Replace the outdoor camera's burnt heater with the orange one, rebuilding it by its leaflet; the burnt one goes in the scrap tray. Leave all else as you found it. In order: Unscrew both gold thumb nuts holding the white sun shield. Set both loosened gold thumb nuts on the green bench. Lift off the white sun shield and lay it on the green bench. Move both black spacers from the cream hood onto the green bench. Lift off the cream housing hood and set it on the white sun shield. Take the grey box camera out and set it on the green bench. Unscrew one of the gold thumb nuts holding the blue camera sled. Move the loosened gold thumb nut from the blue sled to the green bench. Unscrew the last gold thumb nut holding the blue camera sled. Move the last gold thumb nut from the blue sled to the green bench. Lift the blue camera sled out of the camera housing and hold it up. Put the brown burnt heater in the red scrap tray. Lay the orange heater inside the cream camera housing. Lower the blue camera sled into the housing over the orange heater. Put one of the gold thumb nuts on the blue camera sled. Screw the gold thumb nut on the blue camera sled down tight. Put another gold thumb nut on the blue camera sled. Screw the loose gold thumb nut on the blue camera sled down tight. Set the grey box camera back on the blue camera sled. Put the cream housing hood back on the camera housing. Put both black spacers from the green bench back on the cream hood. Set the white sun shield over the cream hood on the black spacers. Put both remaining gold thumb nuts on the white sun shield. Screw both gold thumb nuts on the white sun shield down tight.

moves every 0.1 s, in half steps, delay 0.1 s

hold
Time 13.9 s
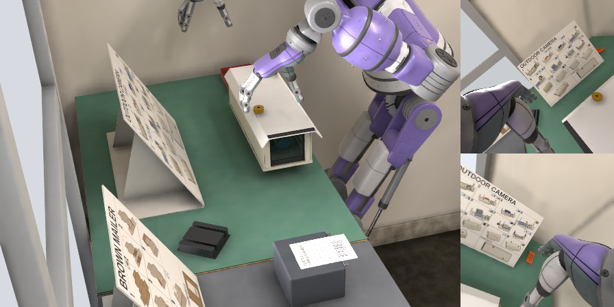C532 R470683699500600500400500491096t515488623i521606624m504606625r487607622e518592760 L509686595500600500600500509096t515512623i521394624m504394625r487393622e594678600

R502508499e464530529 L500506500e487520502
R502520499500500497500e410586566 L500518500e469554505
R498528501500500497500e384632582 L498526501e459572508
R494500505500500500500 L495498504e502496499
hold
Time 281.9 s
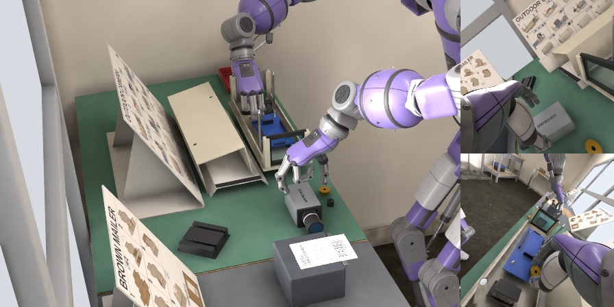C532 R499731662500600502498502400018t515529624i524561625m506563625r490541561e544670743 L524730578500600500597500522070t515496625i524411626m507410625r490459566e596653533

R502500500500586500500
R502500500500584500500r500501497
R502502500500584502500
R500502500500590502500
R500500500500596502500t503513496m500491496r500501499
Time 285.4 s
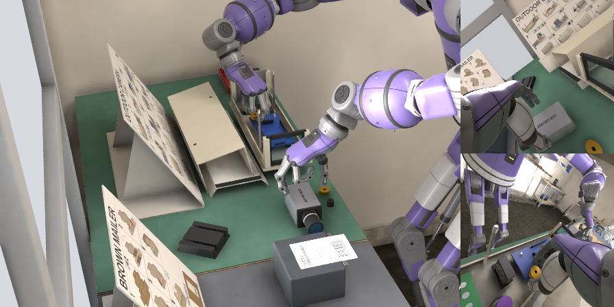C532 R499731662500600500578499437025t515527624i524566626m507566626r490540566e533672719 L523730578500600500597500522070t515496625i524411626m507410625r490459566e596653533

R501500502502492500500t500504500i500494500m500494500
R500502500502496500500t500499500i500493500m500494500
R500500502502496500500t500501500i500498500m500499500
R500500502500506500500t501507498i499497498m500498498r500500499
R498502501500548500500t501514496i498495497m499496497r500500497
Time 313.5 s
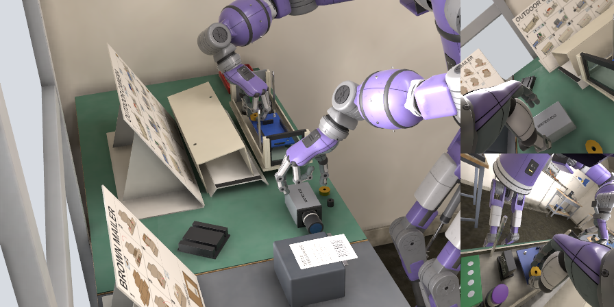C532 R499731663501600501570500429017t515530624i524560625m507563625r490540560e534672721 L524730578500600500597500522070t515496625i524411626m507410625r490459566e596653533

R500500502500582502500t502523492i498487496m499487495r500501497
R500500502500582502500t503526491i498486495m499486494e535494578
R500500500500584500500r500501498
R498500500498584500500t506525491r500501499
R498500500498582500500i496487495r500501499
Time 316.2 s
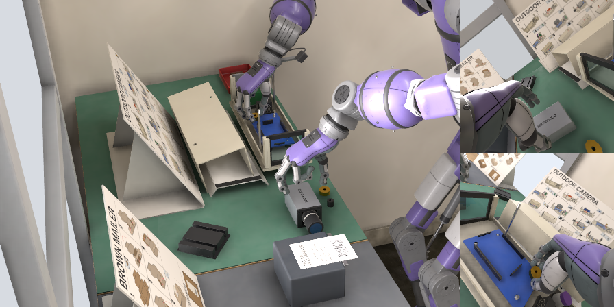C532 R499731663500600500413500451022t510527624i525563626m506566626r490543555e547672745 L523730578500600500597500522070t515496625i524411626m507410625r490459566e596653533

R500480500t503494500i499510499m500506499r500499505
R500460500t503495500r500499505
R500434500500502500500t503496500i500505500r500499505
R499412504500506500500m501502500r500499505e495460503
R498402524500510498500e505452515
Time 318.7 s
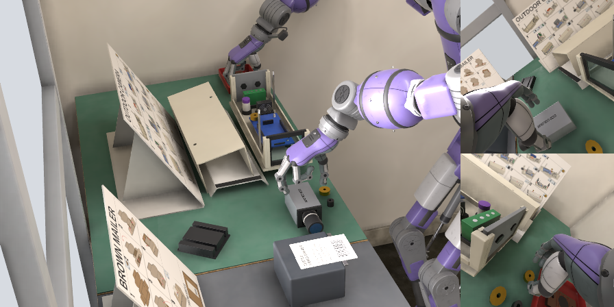C532 R493739724500600500402500478038t514520624i524573625m507573625r490541566e575663769 L523730578500600500597500522070t515496625i524411626m507410625r490459566e596653533

hold
hold
hold
R502512500i499500500
R501526502t501505500i499498500m500498500r500500499
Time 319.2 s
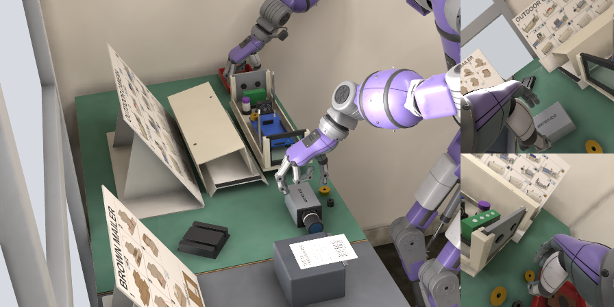C532 R493740724500600500403500478038t514520624i524573625m507573625r490541566e574663768 L524730578500600500597500522070t515496625i524411626m507410625r490459566e596653533

R501534502t501501500i500499500r500499500
R500530500t501501500m500499500
R502522500t500505499i500497500m500497499r500500498
R500512500t500499500i500501500m499500500r500501500e496496499
R500504500t500503500i500499500m500498500r500500499
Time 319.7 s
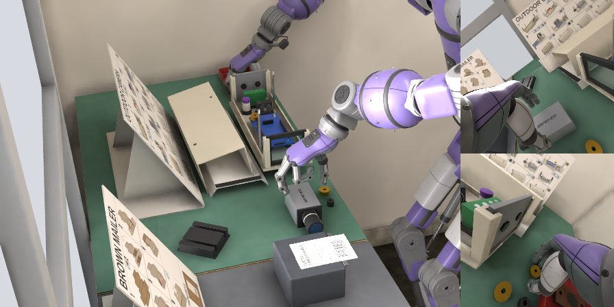C532 R494746724500600500403500478031t515525623i524571625m506570625r490540565e573665768 L524730578500600500597500522070t515496625i524411626m507410625r490459566e596653533

Rt500497501i500501501m500501501r500500501
Rt500502500i500498500m500499500
Rt500500501i500499500m500498500
Rt500504500i500495500m500495500
hold
Rt500504500i500495500m500495500
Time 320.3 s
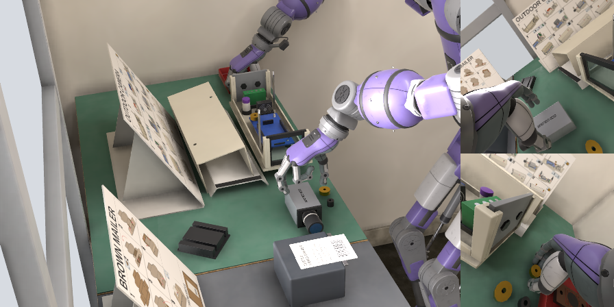C532 R493746724500600500403500478027t515526624i524568625m506567625r490540566e572664767 L524730578500600500597500522070t515496625i524411626m507410625r490459566e596653533

Rt500504500i500495500m500495500
Ri500495500m500495500
Rt500499500i500495500m500501500
Rt500503499i500499499m500499499
Rt500508498i499498499m500497498r500500499
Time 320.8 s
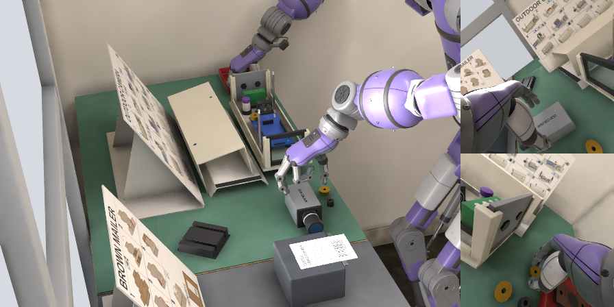C532 R493746724500600500403500478021t515527625i524562626m506564626r490540566e572664767 L524730578500600500597500522070t515496625i524411626m507410625r490459566e596653533

Rt501510498i499498499m500495499r500500497
Rt501507498m500496499
Rt501507498r500500497
Rr500500497
hold
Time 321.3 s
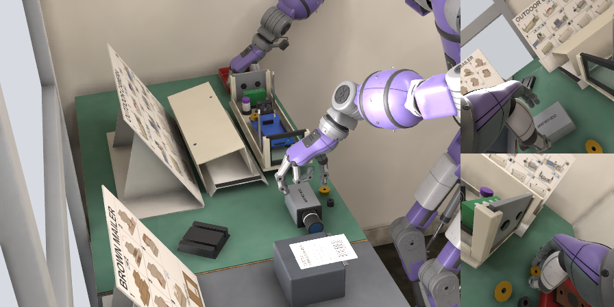C532 R494746724500600500403500478019t516529624i524563625m507564625r490540562e572664767 L524730578500600500597500522070t515496625i524411626m507410625r490459566e596653533

Ri500496499r500500497
hold
Rr500501497
hold
hold
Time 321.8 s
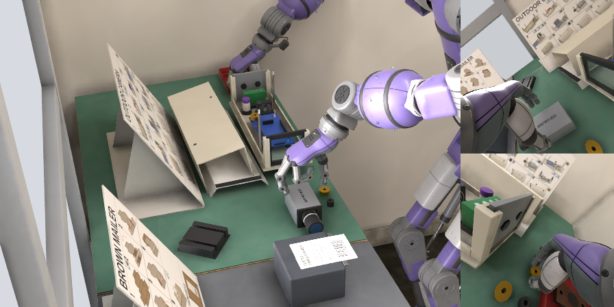C532 R493746724500600500403500478019t516529624i524563625m507564625r490541558e572664767 L524730578500600500597500522070t515496625i524411626m507410625r490459566e596653533

R500492500i499497499m500496498r500501499
R500482500
R500468502
R500462500
R500472500
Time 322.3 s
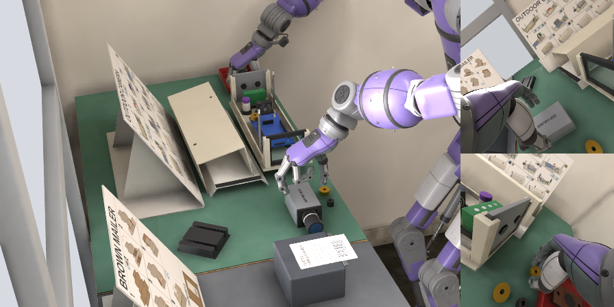C532 R493742724500600500402500478019t516529624i524563625m507563625r490542557e574663768 L523730578500600500597500522070t515496625i524411626m507410625r490459566e596653533

hold
hold
hold
R500470500500484500500
R500438500500466500500
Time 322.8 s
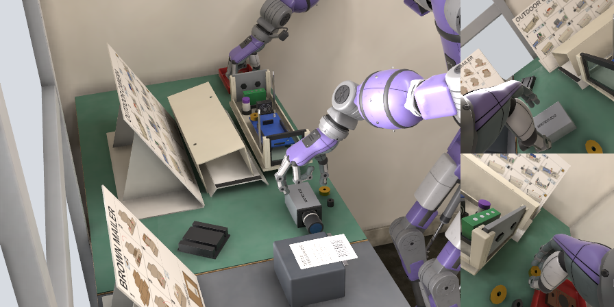C532 R493738724501600500403501474019t516529624i524563625m507563625r490542557e575662769 L523730578500600500597500522070t515496625i524411626m507410625r490459566e596653533

R500408502500448500500t500508498r500501500
R500396500500438500500t500509498i499496499m499495498r500501499
R503384486500426500500t500511498m499494498
R510388467498416500500
R520416433498412500500i499495499
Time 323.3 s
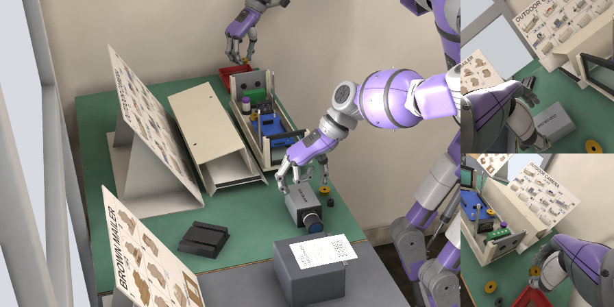C532 R494714722500600501427500431018t515530624i524563625m506563625r490543556e576658770 L524730578500600500597500522070t515496625i524411626m507410625r490459566e596653533

R529456400500414500500
R536486379500418498500e432506464
R537498377500424498500e428502456
R537500375500424498500
R539500376500424498500t500509497i500496498m500495498
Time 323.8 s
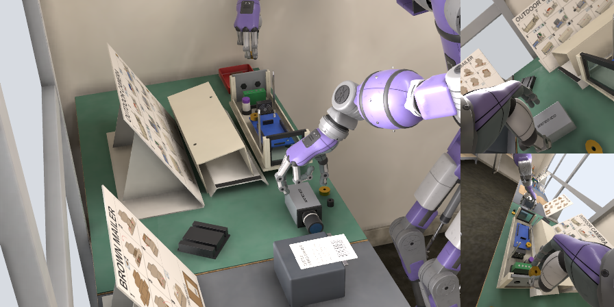C532 R502705696500600500492500400018t515530624i523563625m506563625r490543556e559659760 L524730578500600500597500522070t515496625i524411626m507410625r490459566e596653533

R540500374500424500500t500507498i500497499
R538506380500426500500t500508498
R530538406499422498500e429522409
R517580444499422498500t501509497i499496499e446534415
R508598475500430500500t501510497m500494498e463540430
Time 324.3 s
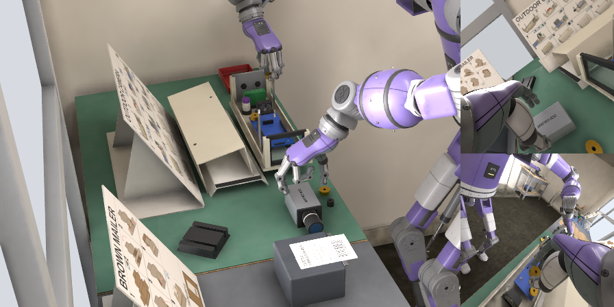C532 R511713667501600500563500423019t515529624i524563625m506563625r490543556e540664738 L524730578500600500597500522070t515496625i524411626m507410625r490459566e596653533

R502590490500444502500t501511497e476538445
R500564500500468502500
R500544502t500509498m500495498
R500522502t500507498i500497499
R500508500500500500500
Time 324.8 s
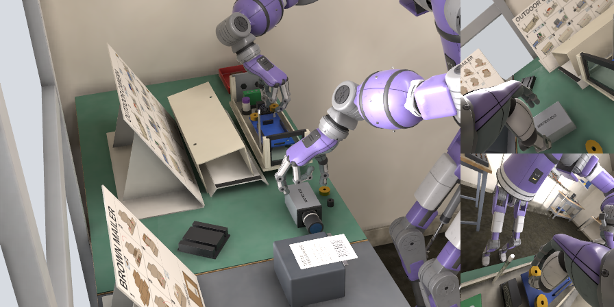C532 R512729666500600500582500442019t515530624i524563625m506563625r490543556e537671730 L524730578500600500597500522070t515496625i524411626m507410625r490459566e596653533

hold
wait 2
R500500500
R500502500
R500506500
R500510500
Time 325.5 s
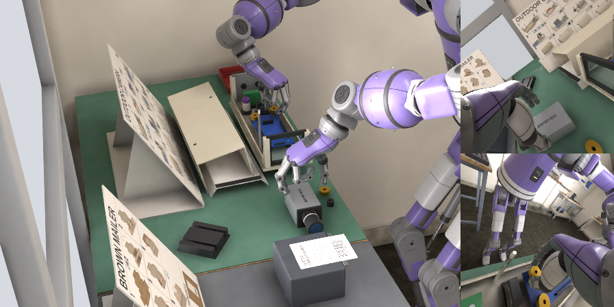C532 R512729666500600500582500442019t515529624i524562625m506563625r490543556e537672730 L524730578500600500597500522070t515496625i524411626m507410625r490459566e596653533

R500510500
R500506500
R500502500
hold
hold
R500502500500540500500t501510498i499497499
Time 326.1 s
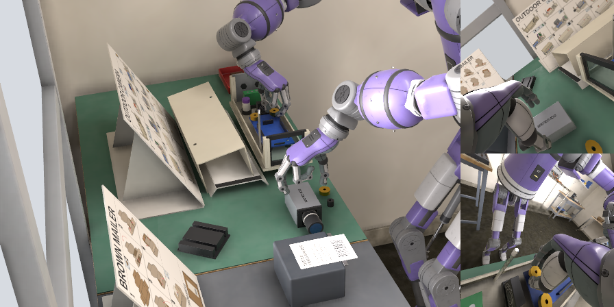C532 R512730665500600500582500442019t515529624i524562625m506563625r490543556e537672730 L524730578500600500597500522070t515496625i524411626m507410625r490459566e596653533

R500502500500582500500t502512497i499495499m500494498e536494568
R502502500500600500500t502514497m499493498
R500502500500602500500
R500502500500600500500
R500502500498600501500t501513496m500493497
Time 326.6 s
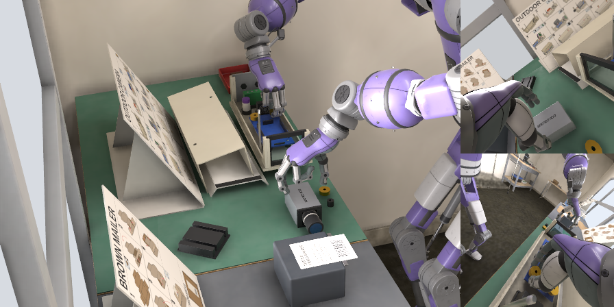C532 R512730666500600501506501400018t516530624i524562625m506563625r490543556e548670747 L524730578500600500597500522070t515496625i524411626m507410625r490459566e596653533

R500502500498594501500e534480541
R502502500498586500500
R502504500500582500500
R500504498500584500500
R500502500498588500500
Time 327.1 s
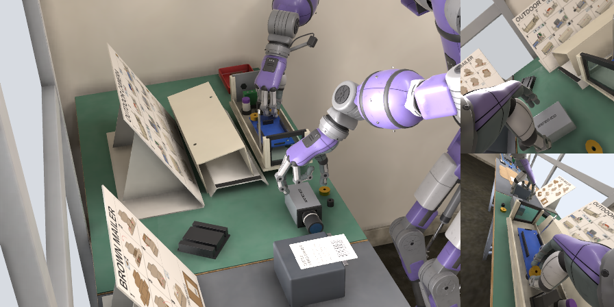C532 R512731665500600501435501424018t515530624i524562625m506563625r490543556e553668753 L524730578500600500597500522070t515496625i524411626m507410625r490459566e596653533

R500502500498594500500
R500502500500598500500
R498502500502602500500
R498502500502604500500
R500502500502604500500
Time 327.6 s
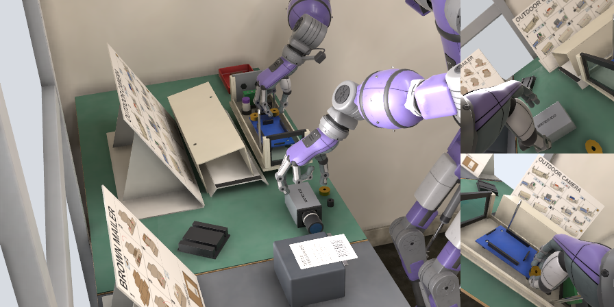C532 R512731665500600500400500492018t515530624i524562625m506563625r490543556e547678743 L524730578500600500597500522070t515496625i524411626m507410625r490459566e596653533

R500502500502596500500e460540415
R500502500502564500500
hold
hold
Rt503511497m500494498
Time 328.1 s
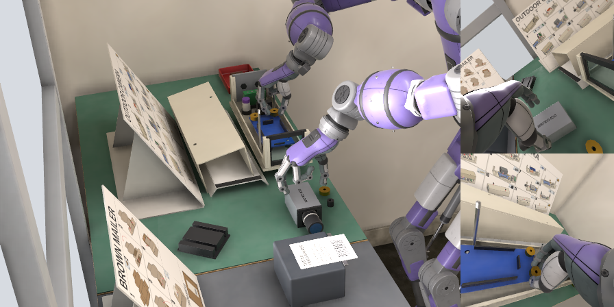C532 R512731665500600500407500538018t515530624i524562625m506563625r490543556e542684731 L524730578500600500597500522070t515496625i524411626m507410625r490459566e596653533

Rt502507499i499498499m500496499
Rt500502500i500499500m500499500
R500502500500496500500t499500500i500501500m500501500
R500500500t500499500i500501500m500501500
R500500502500488498500t500498500i500502500m500502500
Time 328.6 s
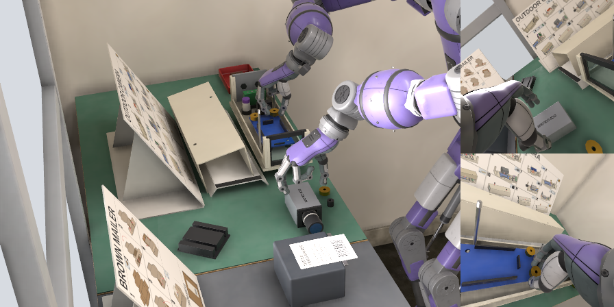C532 R512731665500600500407500536021t515528624i524563625m506564625r490543556e542684732 L524730578500600500597500522070t515496625i524411626m507410625r490459566e596653533

R500500502500452498500i500502500m500503500
R500500500500412500500t499497500i500504500m500503500
R501500502500392500500i500503500e545452589
R501500502498388500500i500503500r500499501
R500498500498388500500t500499500i500502500m500501500r500498505
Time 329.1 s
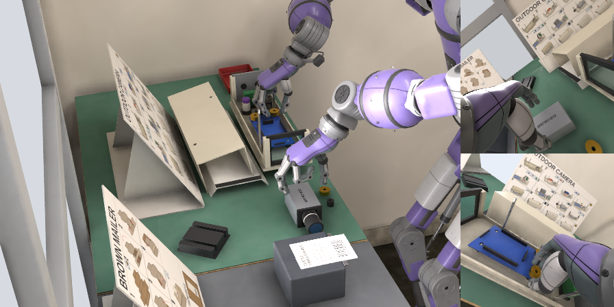C532 R512731666501600501406501465028t514525624i524567625m506568625r490543556e550675748 L524729578500600500597500522070t515496625i524411626m507410625r490459566e596653533

R500500500498392500500m500501500r500499505e525456541
R498498500498400500500t501500500m500501500r500499505
R498496501498412500500r500499505
R498496500498418500500r500499505
R498498500498418500500
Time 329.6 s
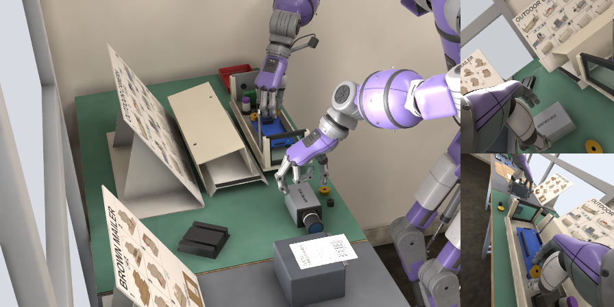C532 R512731666500600501471501404029t515525624i524569625m506569625r490540565e552668753 L524730578500600500597500522070t515496625i524411626m507410625r490459566e596653533

R498500500498416500500
R498500500498410500500
R500500498498398500500e456512442
R501500496500388500500
R500498498500386500500
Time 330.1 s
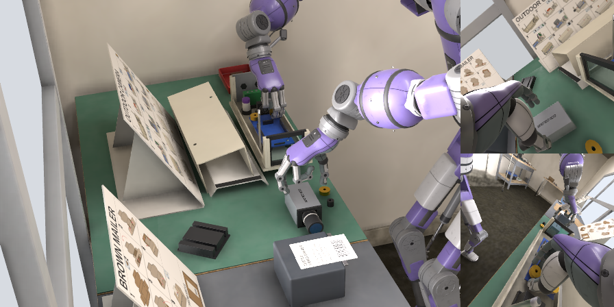C532 R512731666500600500546500411029t515525624i524569625m506569625r490540566e543670741 L523729578500600500597500522070t515496625i524411626m507410625r490459566e596653533

R502500499500406498500t500505500i500495500m500495500
R500500500500446500500
R500500502502480500500t500505500i500495500m500495500
R500500502502492500500t500499500i500495500m500495500
Rt500499500i500499500m500498500e495492495
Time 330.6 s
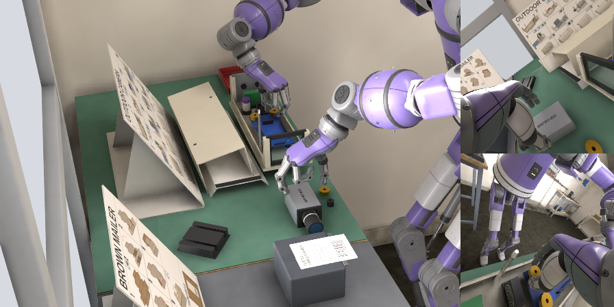C532 R512730665500600500580500440021t515528625i524564626m506564626r490541566e537672730 L524730578500600500597500522070t515496625i524411626m507410625r490459566e596653533

R500502500500496500500t500506498i499498499m500498499
R500500502500516500500t501512497i499495498m500496498r500500497
R500502502502562500500t501516496i499493498m500494497
R500500500502600500500t501514496i499493498r500500497
R502500500500616502500i498492498m500494498r500500497e554486586
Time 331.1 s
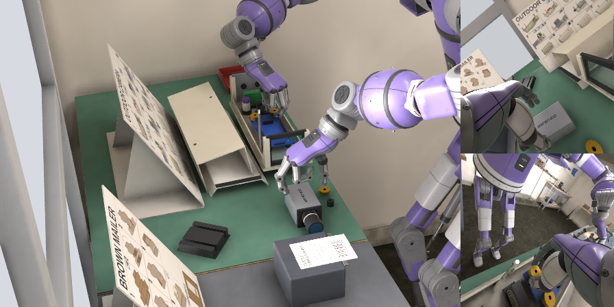C532 R512731665500600501545501411018t514530624i524563625m506562625r490541563e542671739 L524730578500600500597500522070t515496625i524411626m507410625r490459566e596653533

R500500500498610501500t503513497
R500500500498600501500r500500497
R500500500500592500500r500500497
R502500500500588500500
R502502500498584500500r500501498
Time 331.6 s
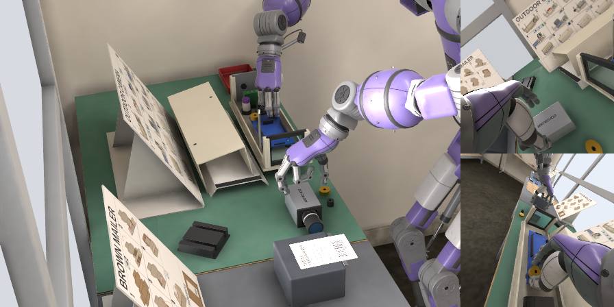C532 R512731666500600501462501408018t514530624i524563626m507562625r490541558e552667752 L524730578500600500597500522070t515496625i524411626m507410625r490459566e596653533

R502502500498584500500
R502502500500590500500
R500502500500596500500t503513496m499493497r500501499
R500500500500602502500
R500500500502608500500e457540439
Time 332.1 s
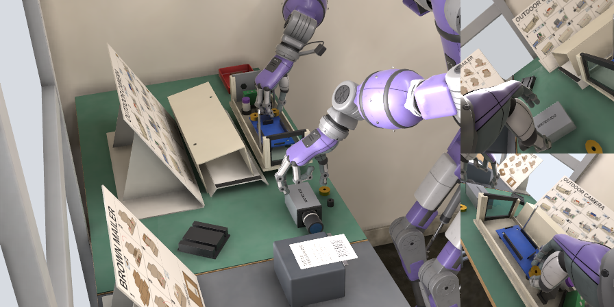C532 R512731665501600500410500457017t514530624i524563626m506562625r490542557e551673750 L524730578500600500597500522070t515496625i524411626m507410625r490459566e596653533

R498502500502616500500
R498500500502618500500e447544401
R500500500502592500500t502507498i500496499m500497499
R500500500502548500500t500501500i500501500m500501500
R500500500502512500500t501500500i500502500m500502500
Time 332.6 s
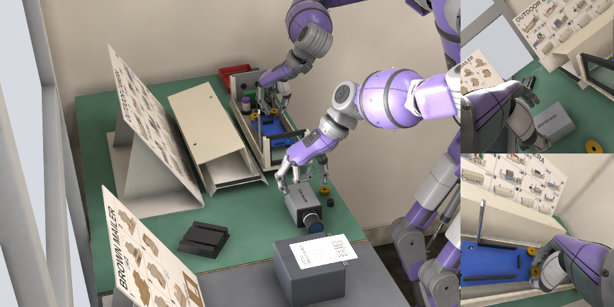C532 R512731665500600499407500536019t514529624i524563626m506562625r490542557e541682732 L523730578500600500597500522070t515496625i524411626m507410625r490459566e596653533

R500500500502498499500t501499500i500503500m500502500
R500502500502472499500t501499500i500503500m500502500
R500502500502430499500t501498500i500503500m500503500
R501500502500400500500t501496500i500504500m500505500r500499503e542456586
R501500502500388500500r500499505
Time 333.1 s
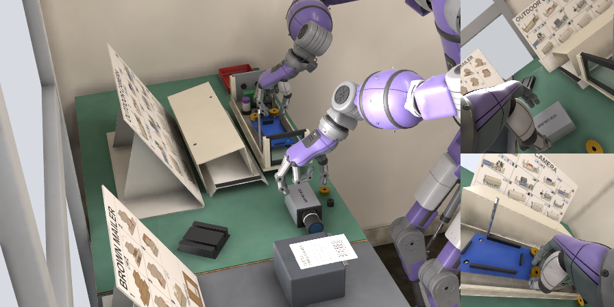C532 R512731665500600501401500486028t515525625i524569626m506568625r490542558e546677741 L523730578500600500597500522070t515496625i524411626m507410625r490459566e596653533

R502498500498388500500t500498500i500501500r500499505
R500500500499394498500r500499506e535458551
R500500502499400498500t500501500m501500500
R498498501498410500500r500499503
R498500501498416500500e496474501
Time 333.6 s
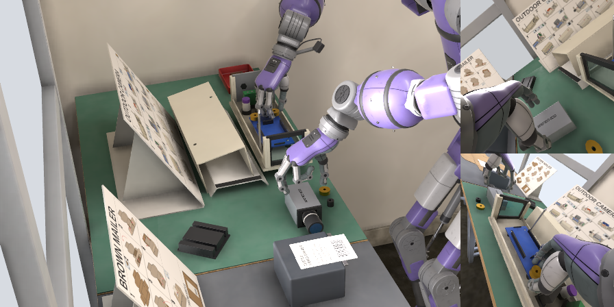C532 R512731666500600501449501414030t515525624i524569626m507569625r490540565e553668753 L524730578500600500597500522070t515496625i524411626m507410625r490459566e596653533

R498498500498418500500r500500501
R498498500498418500500
R500500498498416500500
R500500498500408500500
R500500498500396500500
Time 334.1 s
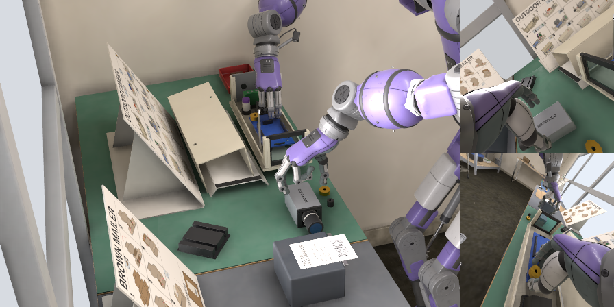C532 R512731666500600501513501401029t515525624i524569626m507569625r490540566e547667747 L524730578500600500597500522070t515496625i524411626m507410625r490459566e596653533

R500500498500386500500
R500500498500384498500t500501500i500498500m500499500
R500500500500414498500t500505500i500494500m500495500
R500498500500458500500t500505500
R501500502502488500500t500505500i500494500m500495500
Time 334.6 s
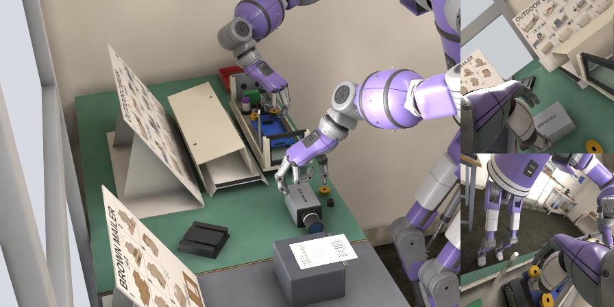C532 R512731665500600500579499439023t515527625i524564626m507565625r490540566e538671731 L523730578500600500597500522070t515496625i524411626m507410625r490459566e596653533

R502500500502496500500t499500500i500494500m500495500
R500502500502496500500i500499499m500495500
R500502500500496500500t501505499i499497499m500499500
R500502502500530500500t501512497i499496498m499498498r500500498e511494525
R500500502500576500500t502517495i499493498m499496497r500500497
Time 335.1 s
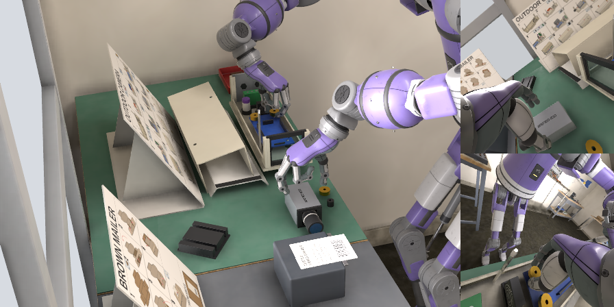C532 R512731665500600501571500430019t514528624i524562625m506563625r490540565e538671731 L523730578500600500597500522070t515496625i524411626m507410625r490459566e596653533

R500500502501608502500t502517495i499492498m499495497
R500500500500614502500m500494498r500500497e553484582
R500500500500608500500t503514497r500500497
R500500500498596500500t503514496
R500500500498588501500r500500497
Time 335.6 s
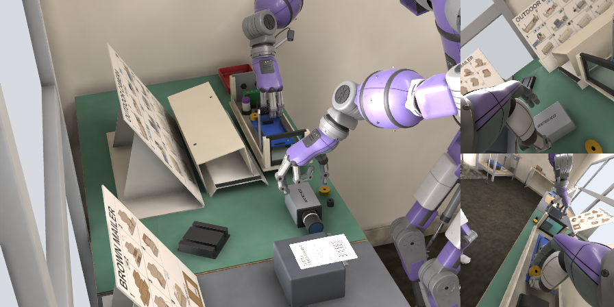C532 R512731666500600501495501400018t514530624i524562626m506563625r490540561e549667749 L524730578500600500597500522070t515496625i524411626m507410625r490459566e596653533

R500500500500584502500
R500500500500580500500r500501497
R500500500500580500500
R500500500500588500500
R500500500500596500500r500501499
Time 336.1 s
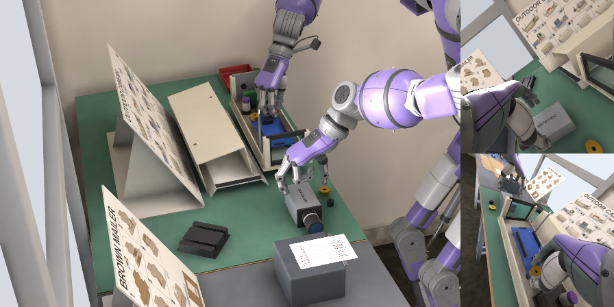C532 R512731666501600501423501436018t514530624i524562626m506563625r490541557e553668753 L523730578500600500597500522070t515496625i524411626m507410625r490459566e596653533

R498500500500602502500
R498500500500612502500
R498500500500616500500t503514496m500493497r499501499e448542416
R498500500502620500500
R500500500504590501500
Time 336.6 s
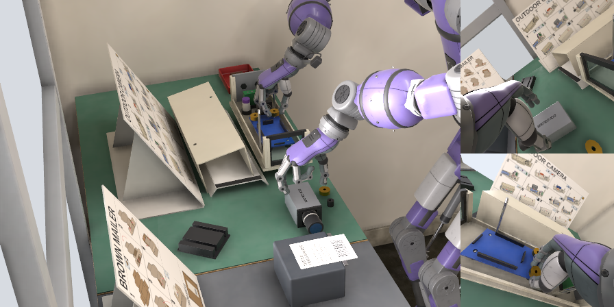C532 R512731665500600499402501519018t514529624i524561626m507563625r489543556e543679737 L524730578500600500597500522070t515496625i524411626m507410625r490459566e596653533

R500500500504544501500
hold
Rt503511497i499495498m499496498
Rt503510497
R500498500500498498500t501505499i499498499m500498499
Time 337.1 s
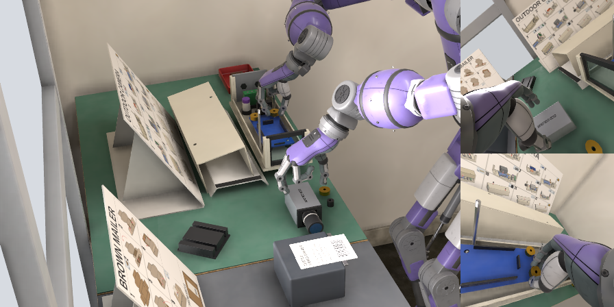C532 R512731665500600500407500538018t515529624i524561625m506563625r489543556e541681731 L524730578500600500597500522070t515496625i524411626m507410625r490459566e596653533

Rt499500500i500500501m501500500
R500498500500496500500t499499500i500501500m501501500
R500498500500494500500t500499500i500501500m500502500
R500500500500468500500t500498500i500502500m500502500
R500500500500426500500t500497500i500503500m500503500e528466566
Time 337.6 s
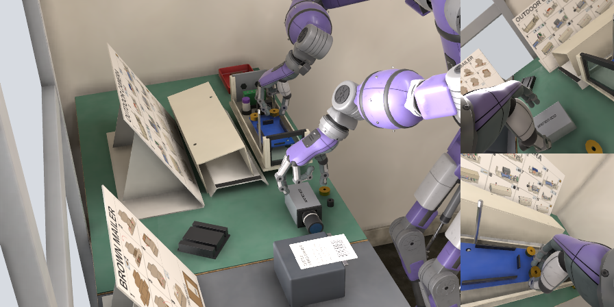C532 R512731665500600500404500528023t514527625i524563626m507565625r489543556e542680734 L523730578500600500597500522070t515496625i524411626m507410625r490459566e596653533

R501500502500398500500t500496500i500506500m500504500r500498504
R501500502498388500500t500498500r501497506
R502500500499392498500t501500500r501498508
R500500500499394498500e533458551
R500500500498402500500r500500504e516454528
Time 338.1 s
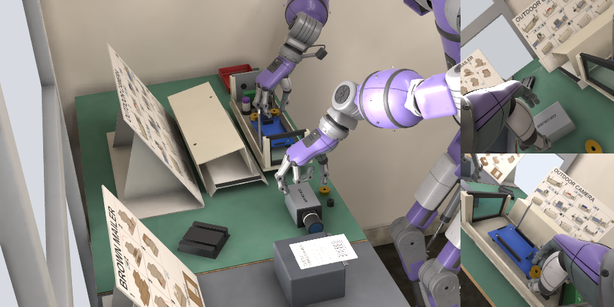C532 R512731665501600502426502433030t515524624i524569626m507569625r490540564e552670751 L524730578500600500597500522070t515496625i524411626m507410625r490459566e596653533

R498498501498412500500
R498496501498416500500
R498500500498418500500
R498500500498416500500
R498498500498416500500
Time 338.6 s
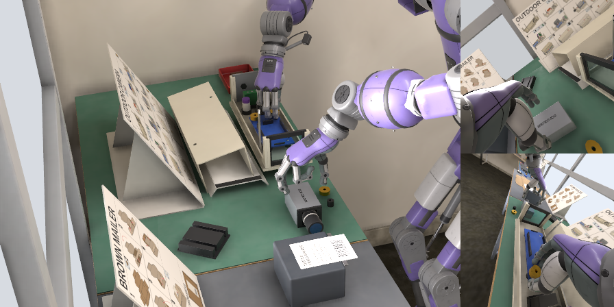C532 R512731666500600501491501400030t515524625i524569626m507569625r490540566e550665751 L524730578500600500597500522070t515496625i524411626m507410625r490459566e596653533

R500498498498406500500
R500500498498394500500
R502502499498390500500
R500500498500388500500t500502500i499497500m499499500
R500500500502420500500t500505500i499493500m499495500
